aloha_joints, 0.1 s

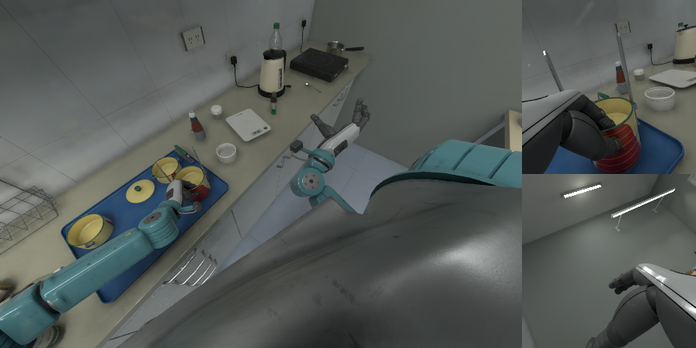R joints -22 14 -4 135 88 79 -34, 310 -436 1202, 81 -58 6, -55 -74 39, 96, tips 15 -12 123, 21 106 124, 4 106 125. L joints 51 26 -92 96 -10 -49 116, 473 -12 942, 22 -49 -85, -97 -3 -23, 1, tips 15 -38 124, 21 -54 126, 3 -54 126. Torso joints 452. Base. Head -34 56. Camera 88 -40 1497, 47 -31 -83, -56 -83 0
[0.884, 0.445, -1.604, 1.672, -0.172, -0.858, 2.017, 0.01, 0.015, -0.038, 0.124, 0.021, -0.054, 0.126, 0.003, -0.054, 0.126, -0.382, 0.241, -0.077, 2.354, 1.529, 1.385, -0.587, 1.00, 0.015, -0.012, 0.123, 0.021, 0.106, 0.124, 0.004, 0.106, 0.125, 0.452, 0.000, 0.000, 0.000, -0.594, 0.974]

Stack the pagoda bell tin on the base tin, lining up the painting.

[0.883, 0.445, -1.604, 1.671, -0.173, -0.858, 2.017, 0.14, 0.015, -0.029, 0.123, 0.021, -0.064, 0.125, 0.003, -0.063, 0.125, -0.382, 0.241, -0.077, 2.355, 1.529, 1.385, -0.588, 1.00, 0.015, -0.012, 0.123, 0.021, 0.106, 0.124, 0.004, 0.106, 0.125, 0.452, 0.000, 0.000, 0.001, -0.594, 0.974]
